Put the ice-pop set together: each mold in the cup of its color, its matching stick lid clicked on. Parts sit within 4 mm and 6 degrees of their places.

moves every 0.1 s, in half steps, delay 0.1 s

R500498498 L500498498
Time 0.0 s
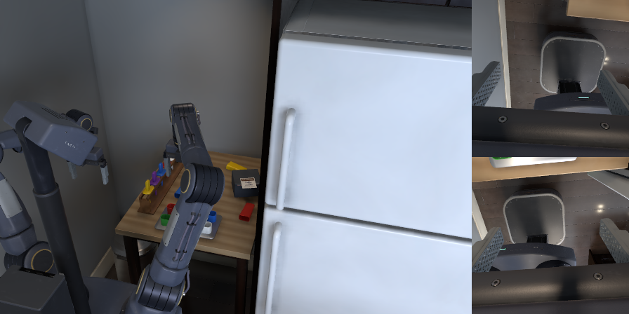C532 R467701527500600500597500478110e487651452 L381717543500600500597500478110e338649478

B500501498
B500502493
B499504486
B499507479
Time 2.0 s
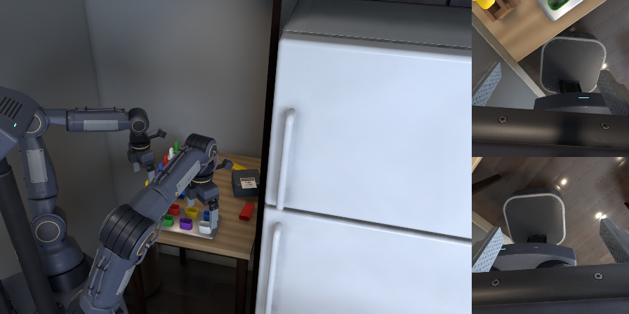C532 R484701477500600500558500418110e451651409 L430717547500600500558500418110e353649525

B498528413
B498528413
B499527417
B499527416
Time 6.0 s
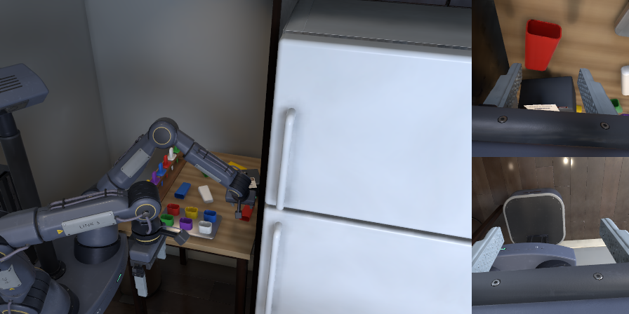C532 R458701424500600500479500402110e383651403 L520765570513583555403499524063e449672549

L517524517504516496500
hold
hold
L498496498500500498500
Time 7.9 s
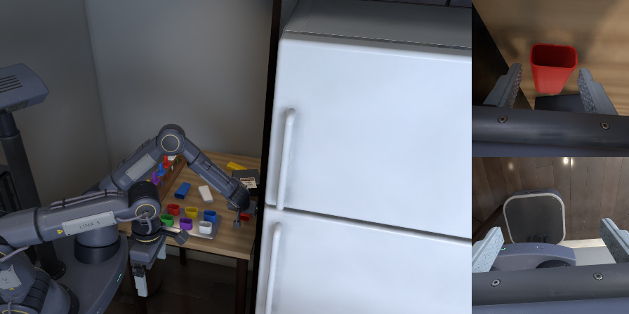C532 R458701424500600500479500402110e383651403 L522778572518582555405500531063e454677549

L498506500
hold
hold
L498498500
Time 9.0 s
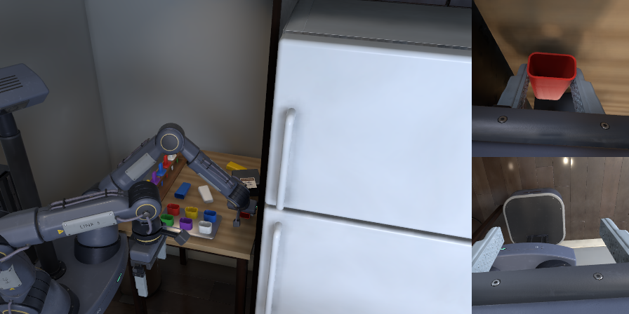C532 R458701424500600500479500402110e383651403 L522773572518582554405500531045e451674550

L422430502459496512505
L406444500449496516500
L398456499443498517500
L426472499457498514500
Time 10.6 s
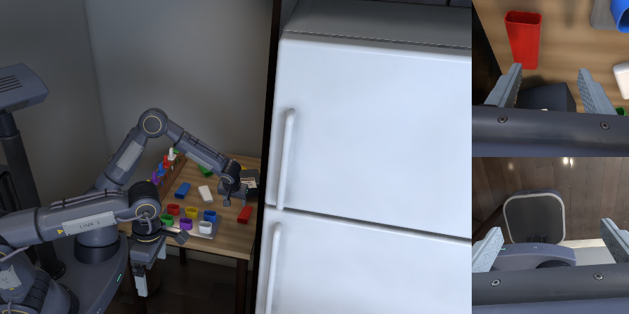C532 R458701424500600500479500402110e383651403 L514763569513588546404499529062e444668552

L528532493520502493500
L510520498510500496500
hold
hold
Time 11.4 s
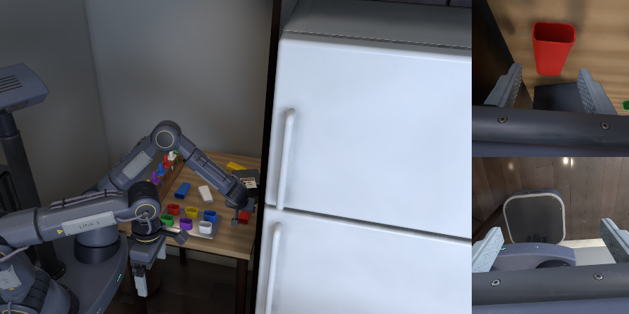C532 R458701424500600500479500402110e383651403 L520769568517581556405500530062e450672547

L498544502
L498540500500500500478
L498526498
L498510500
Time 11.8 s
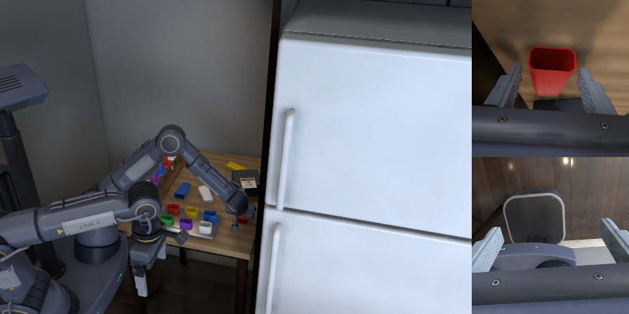C532 R458701424500600500479500402110e383651403 L520778568517581556405499530053e454677547

hold
hold
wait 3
L496470500498500500500
L492440500496500502500
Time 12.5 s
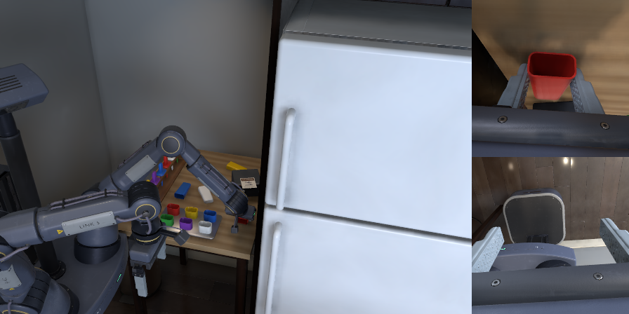C532 R458701424500600500479500402110e383651403 L520778568517581556405499530044e453676547

L472418501484500505500
L448420504472498509500
L422428506457496512500
L408442506447496518500
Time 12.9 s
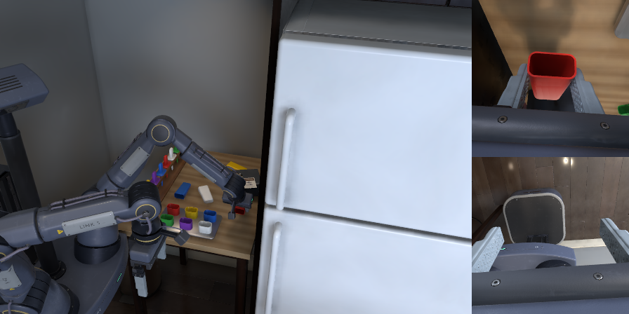C532 R458701424500600500479500402110e383651403 L515764568514587547405499530044e443668553

L400456505443496517500
L402466503443496517500
L400474503443498517500
L400478503441498517500
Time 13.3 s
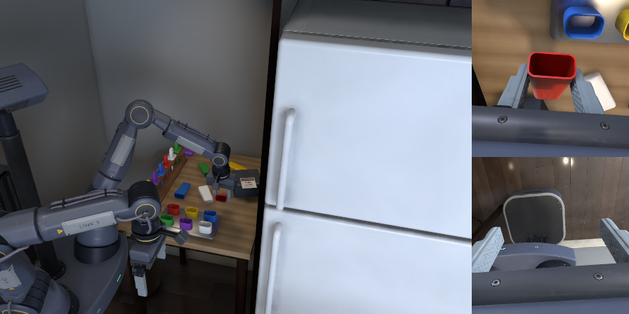C532 R458700424500600500479500402110e383651403 L495754569502599510404500527044e424659564

L398480503439496517500
L398482501441496517500
L398486503441496515500
L402488503441496515500
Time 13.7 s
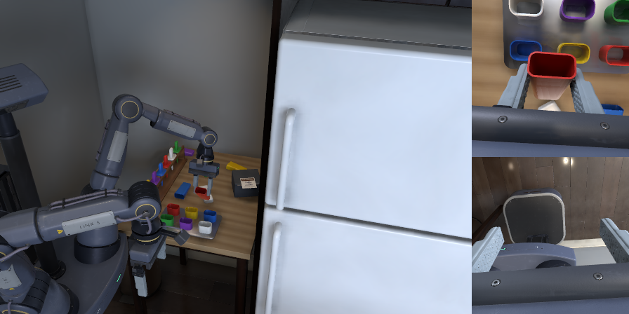C532 R458701424500600500479500402110e383651403 L474750570491595469403500525044e413657568

L402492505441496515500
L410496508445498513500
L422504506453498512500
L444508505468498508500
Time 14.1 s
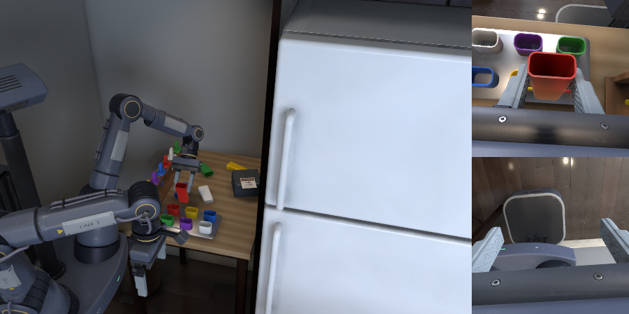C532 R458701424500600500479500402110e383651403 L455749571484573433403500523044e412660574

L470506501482500505500
L488502499494500502500
hold
hold
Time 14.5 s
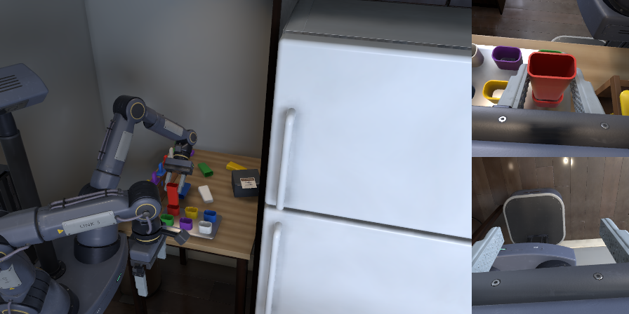C532 R458701424500600500479500402110e383651403 L447750572482561422403500522044e413663578

L494512496502502500500
L494524494
L496532494
L496534496
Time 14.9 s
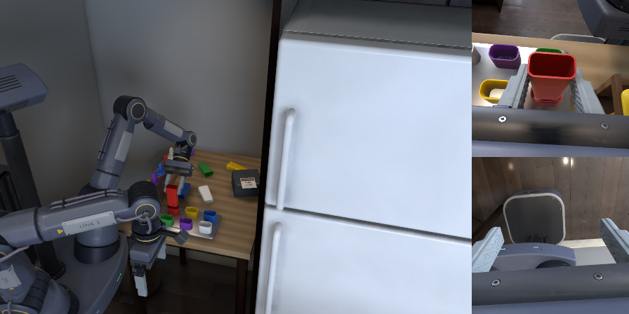C532 R458701424500600500479500402110e383651403 L447753571482561423403500523044e414664578

L498532500
L498528500
L498522500
L498514498
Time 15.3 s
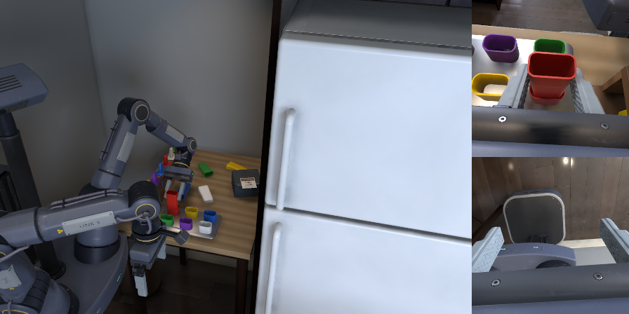C532 R458701424500600500479500402110e383651403 L447760571482561423403500523044e416668582

hold
hold
hold
L498502500502500498511
L498500500
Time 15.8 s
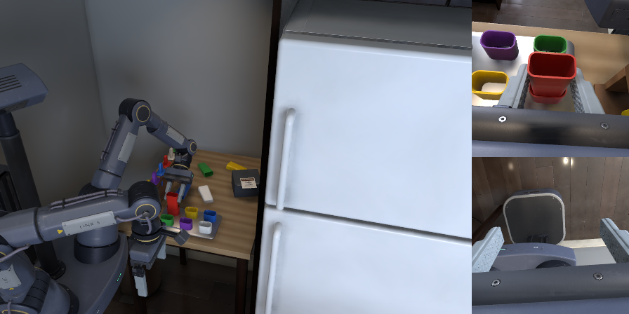C532 R458701424500600500479500402110e383651403 L447761571482561423403500523044e417668582

hold
hold
hold
hold
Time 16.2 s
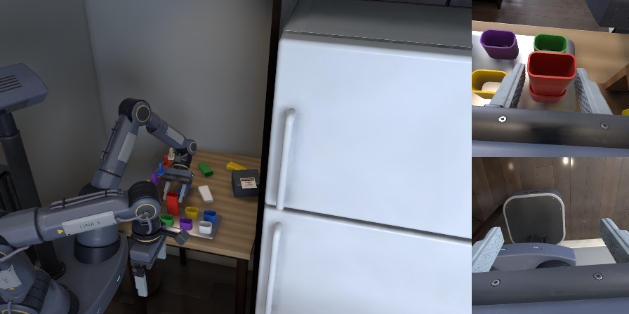C532 R458701424500600500479500402110e383651403 L447762571482562423403500523055e416668582

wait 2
L498494498
L498470498
L502446502500500500507
L523446527504494498500
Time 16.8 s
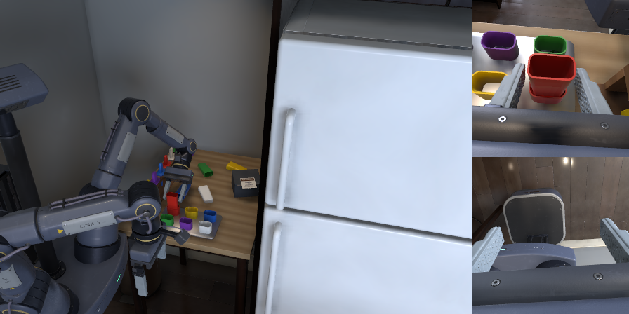C532 R458700424500600500479500402110e383651403 L447758571482562423403500523055e414665580

L545464554508486496500
L564488577510476496500
L570510583510468496500
L572524585512462499500
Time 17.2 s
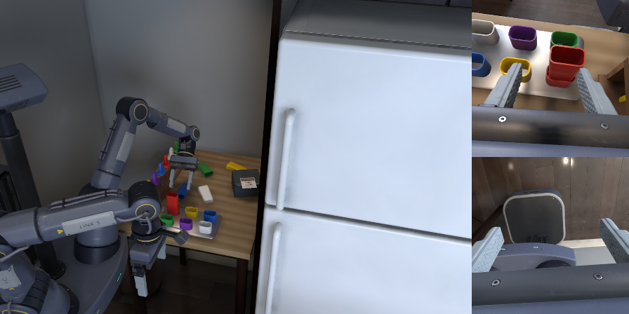C532 R458701424500600500479500402110e383651403 L456751581490566425401501514062e416667581

L570532581512458501500
L568542581510452502500
L557550573506454502500
L540552552504466500500
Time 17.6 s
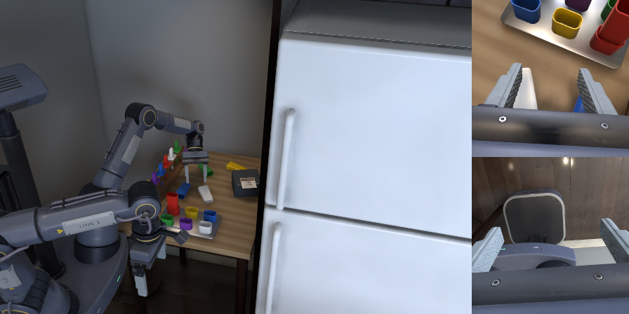C532 R458700424500600500479500402110e383651403 L471758599511571431401500484062e421676588

L523550529502478500500
L509532512502488500500
hold
hold
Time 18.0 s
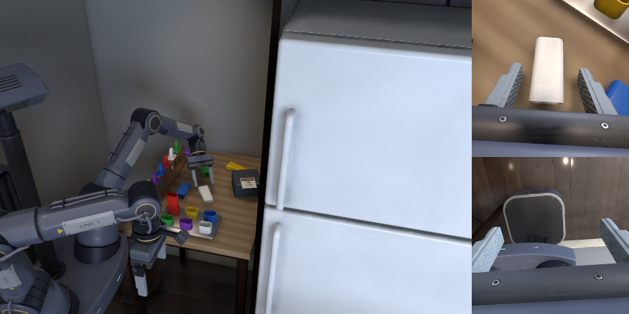C532 R458701424500600500479500402110e383651403 L477768607523572435406500467062e423683592

hold
L500518498
L500536498
L498544498
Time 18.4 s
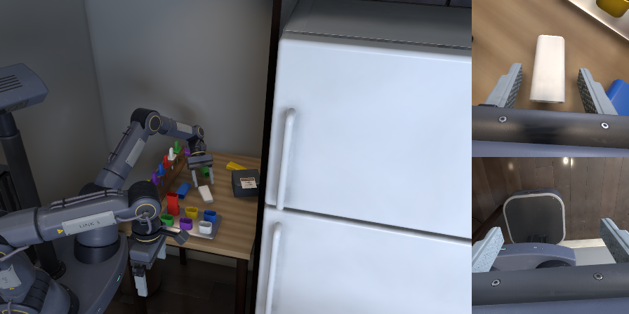C532 R458700424500600500479500402110e383651403 L477769607523573435406500466062e423684593

L498540500500500500478
L498526500
hold
L498498498
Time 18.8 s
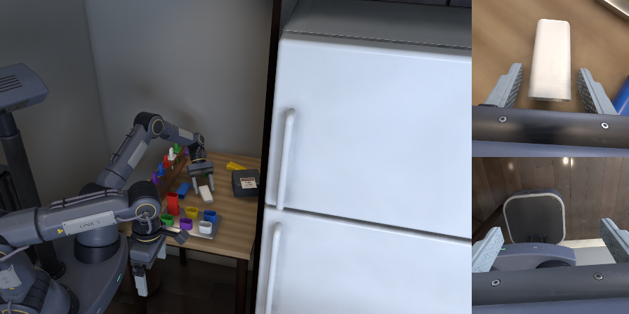C532 R458701424500600500479500402110e383651403 L477778607523573435406500466062e425688595

hold
L498498498
hold
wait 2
L498472498506502502500
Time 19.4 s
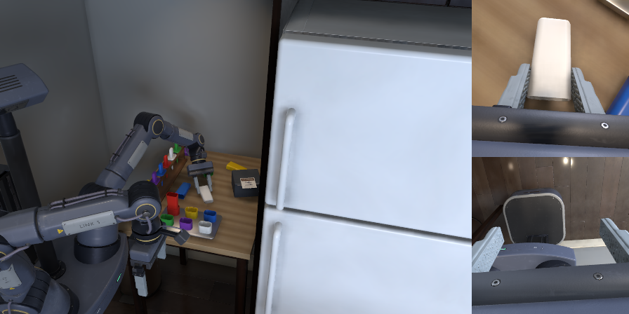C532 R458700424500600500479500402110e383651403 L477778607523573435406500466044e425688595

L496444496514504505500
L495430488530510509500
L493436478543516512500
L495444470551520512500
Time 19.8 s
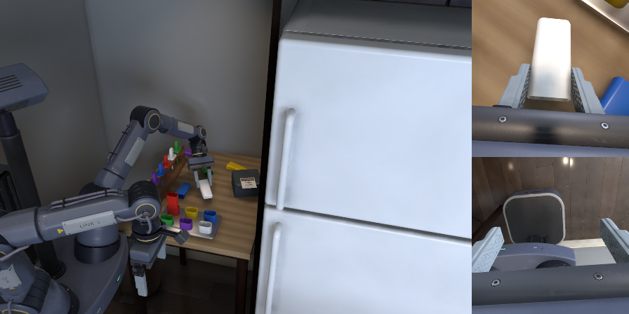C532 R458701424500600500479500402110e383651403 L477766605514585449404500473044e423674585

L498450462553522513500
L498458454553522513500
L498464448554520509500
L499468442552518504500
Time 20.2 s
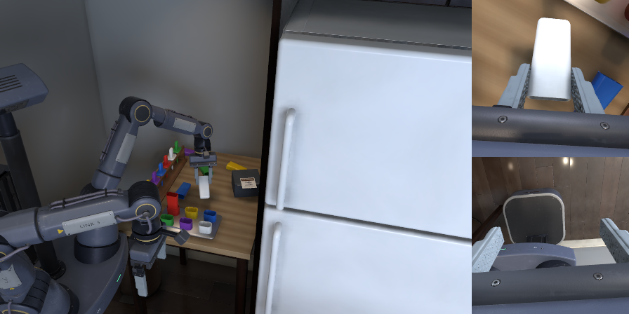C532 R458701424500600500479500402110e383651403 L477758597502598480401500486044e420662573

L501470436550518504500
L503472432550518502500
L505476430548518500500
L506478424548518498500
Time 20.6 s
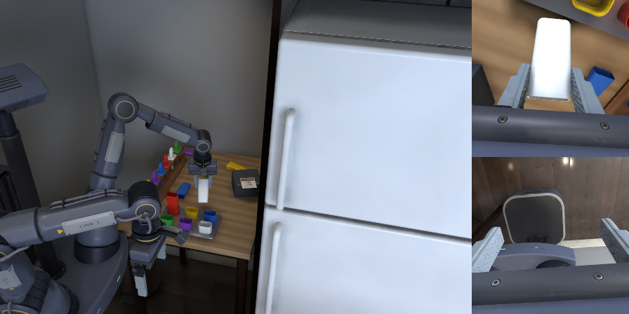C532 R458701424500600500479500402110e383651403 L478752581501598521400500501044e411653560

L506480422546516498500
L508484416546516496500
L508488414542516496500
L508492408542516494500
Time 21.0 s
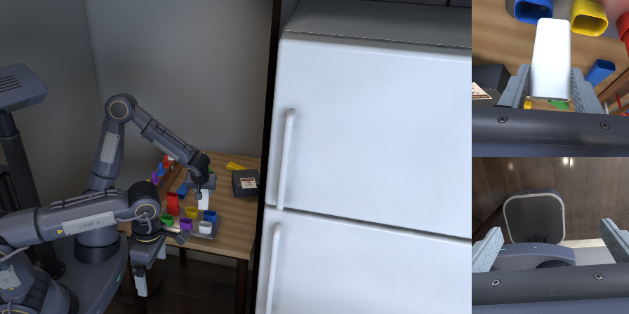C532 R458701424500600500479500402110e383651403 L479749566506588548401500512044e413652557

L508496410538514492500
L507506426530510493500
L505512444520506495500
L501510470510504496500
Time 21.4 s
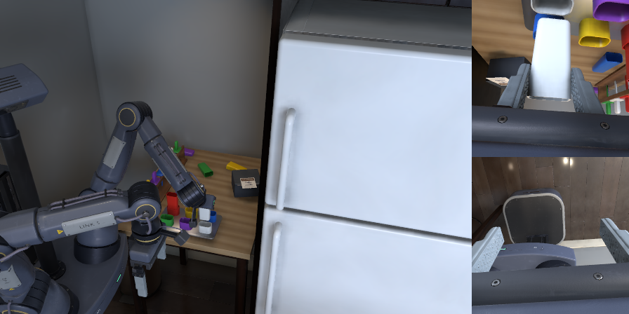C532 R458701423500600500479500402110e383651403 L481749549515572567402500522044e425654547

hold
hold
hold
hold
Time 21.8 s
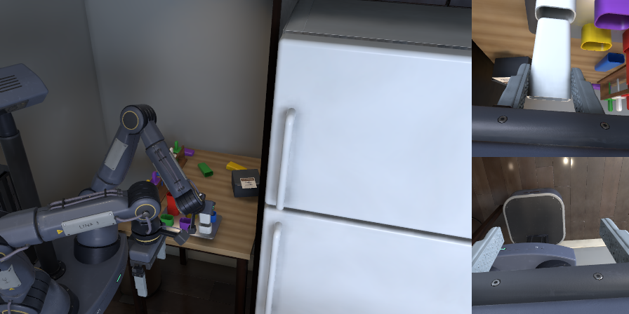C532 R458701424500600500479500402110e383651403 L482750547517571569403501523044e429655544

hold
hold
hold
L500500502
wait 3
L496510500
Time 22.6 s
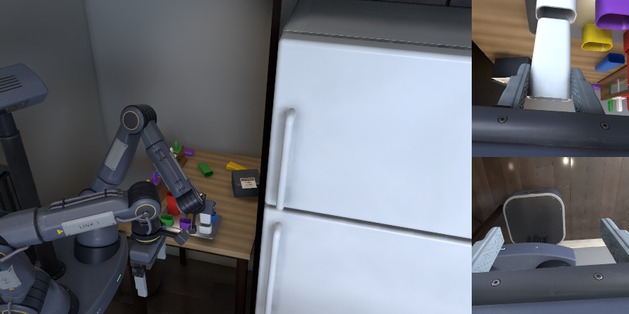C532 R458701423500600500479500402110e383651403 L482750547517571569403501523044e429655544

L496524500500498500500
L498532500
L498536500
L498532500
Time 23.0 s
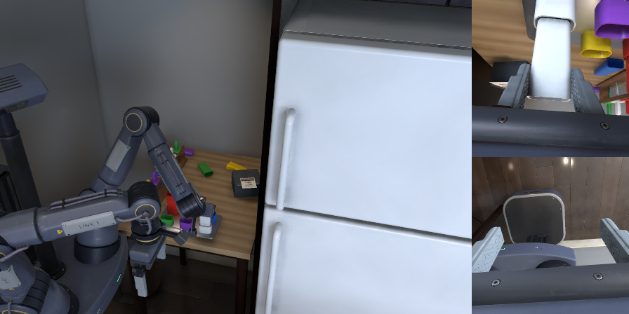C532 R458701423500600500479500402110e383651403 L482755547516570569402501522044e432657543

L496528502
L498518502
L498514500
hold
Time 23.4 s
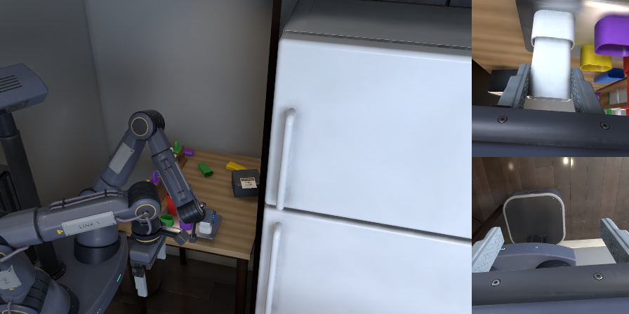C532 R458701424500600500479500402110e383651403 L482761547516571569402501522044e436659541

L498502500
hold
hold
L498502500498500500511
L498500500
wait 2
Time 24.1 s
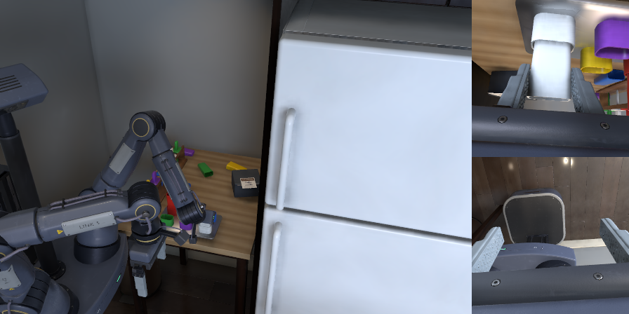C532 R458701423500600500479500402110e383651403 L482761547516570569402501522044e436659541

L498500500500500500500
hold
hold
hold
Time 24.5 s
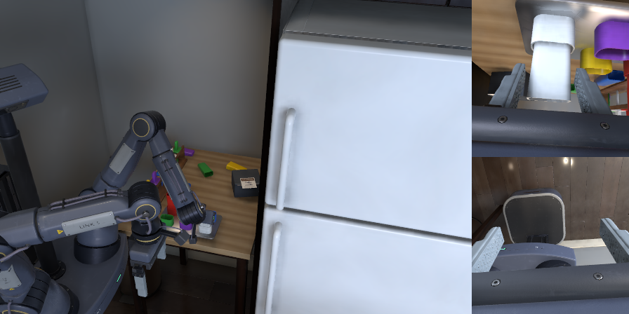C532 R458701423500600500479500402110e383651403 L482761547516571569402501522055e436659541

L498470502
L500444508500500500507
L502442534498494502500
L505462568496486502500
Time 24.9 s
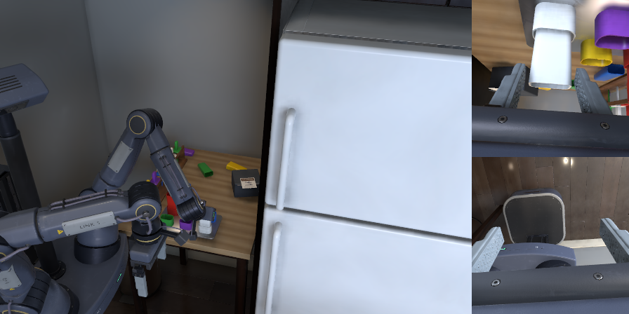C532 R458701423500600500479500402110e383651403 L482756547516571569402501522055e432657543

L507480596496480502500
L505494604496478502500
L505502608496478502500
L503504606496478500500
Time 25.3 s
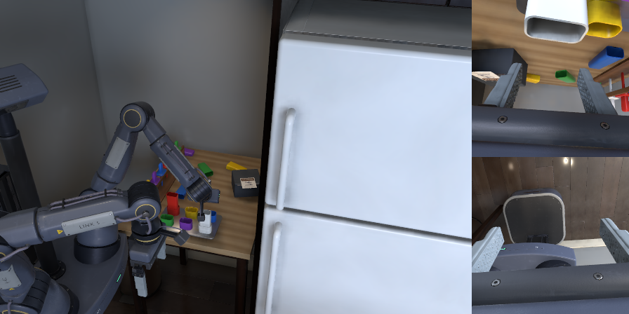C532 R458701424500600500479500402110e383651403 L483751565506573568400499509062e427656550

L501506608498478500500
L499506606498480500500
L497508608498480500500
L495510606500480500500
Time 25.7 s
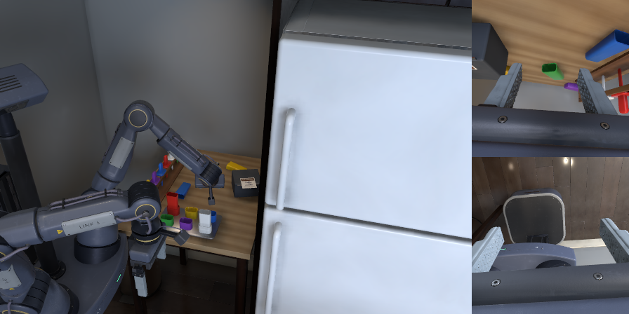C532 R458701424500600500479500402110e383651403 L484752588495575566400499493062e427658555

L493512606500480500500
L489512604500480500500e521526531
L487514606502480498500e520530535
L485516605502480498500
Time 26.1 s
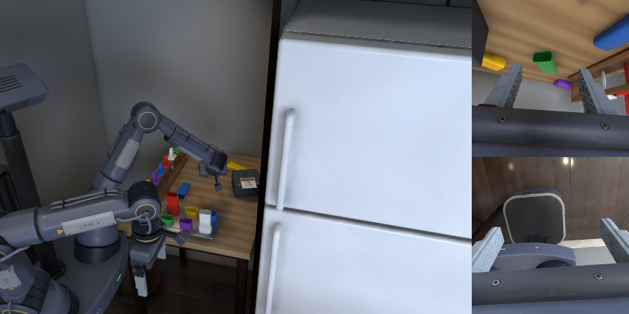C532 R458701424500600500479500402110e383651403 L482755613483575564403498477062e432664562

L483518601502480498500
L481520601504480500500
L479526597504482500500
L480530587504484500500
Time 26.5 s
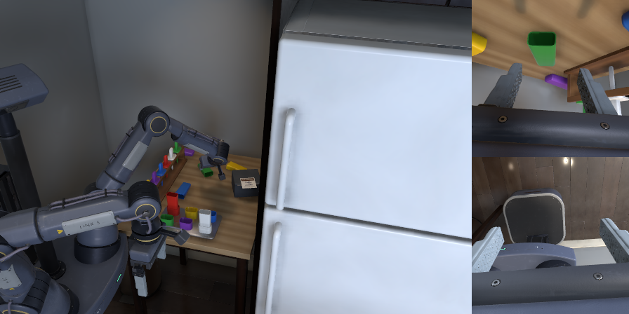C532 R458700424500600500479500402110e383651403 L479759632475574562407499464062e437670568

L483534567504488500500
L488534541502492500500
L493522518
L496506504
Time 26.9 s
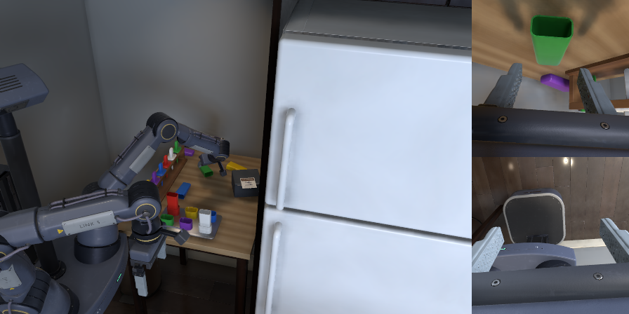C532 R458700424500600500479500402110e383651403 L476768648468573561411499455062e442680574

L498496498502500498500
L498496498
hold
hold
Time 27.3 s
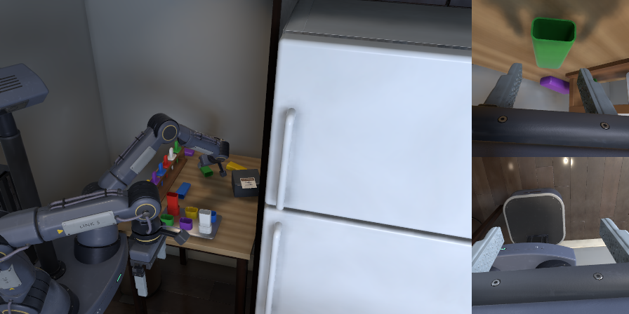C532 R458701424500600500479500402110e383651403 L476768648469573561411500455062e442680574

hold
hold
L498496496
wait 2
L496498500
hold
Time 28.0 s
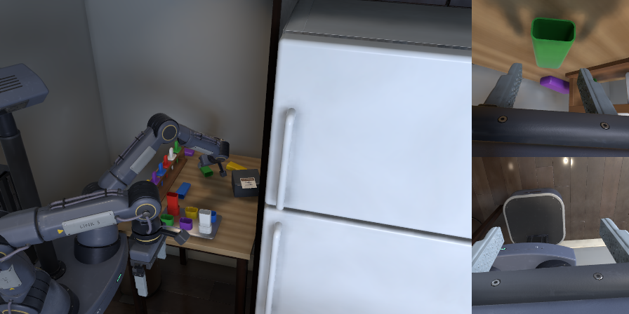C532 R458701424500600500479500402110e383651403 L476768648469573561411500455062e442680574

L498508500
L498528500498500500500
L498542500
L498544500
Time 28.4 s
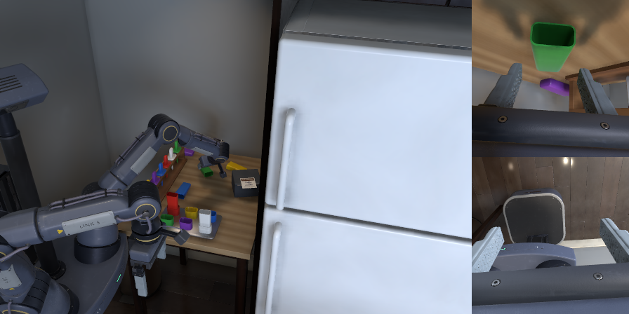C532 R458701424500600500479500402110e383651403 L476772648469573561411499455062e444683575

L500534498500500498478
L498516498
L498504498
hold
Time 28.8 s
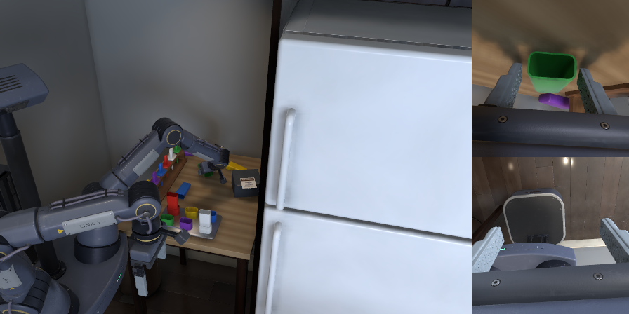C532 R458701424500600500479500402110e383651403 L476778648469573561411500455054e445685576

hold
L498498500
hold
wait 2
L496468496498500502500
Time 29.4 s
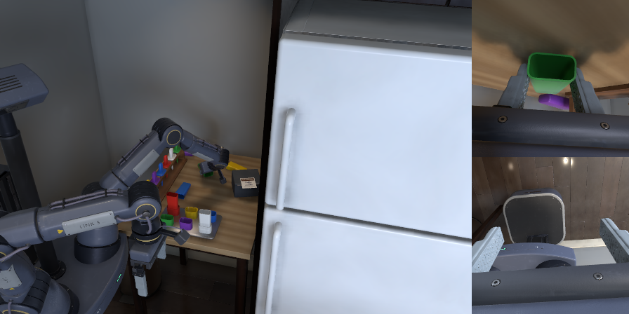C532 R458701424500600500479500402110e383651403 L476778648469573561411500455044e445685576

L494436492496500504500
L491410482486502505500
L483400469476502509500
L476398457465502512500
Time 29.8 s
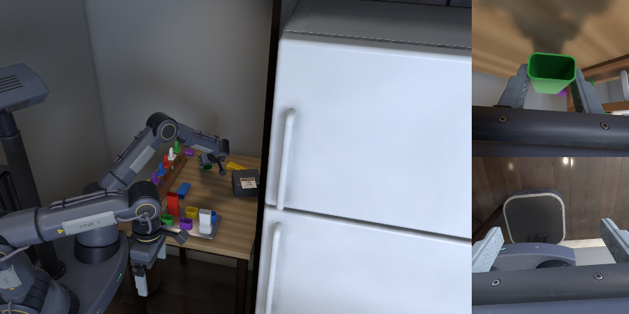C532 R458700424500600500479500402110e383651403 L474762645467578554411492456044e438676574

L471402445459504512500
L467410432453506512500
L464418422449506510500
L462426410446508505500
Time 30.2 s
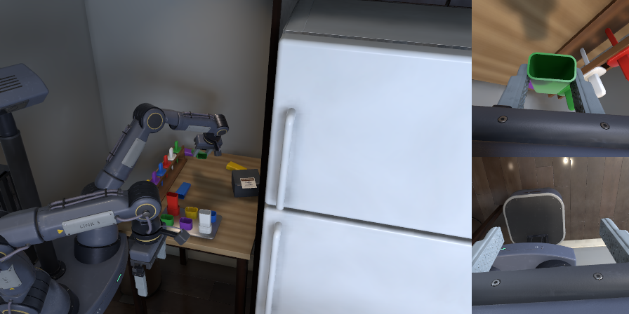C532 R458701424500600500479500402110e383651403 L469745633462587532410474464044e431669573

L461434402442510503500
L461444396442510499500
L461452388440512495500
L459462384442512491500
